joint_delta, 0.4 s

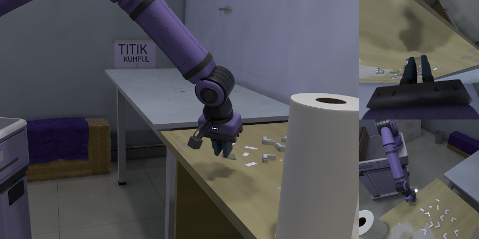R joints 93 58 8 79 24 36 -86, 312 -829 910, 35 -15 -92, 39 92 0, 14. Camera -603 -818 1243, 96 11 -27, 12 -99 3

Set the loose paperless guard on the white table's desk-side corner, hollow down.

R330469386518393559611486
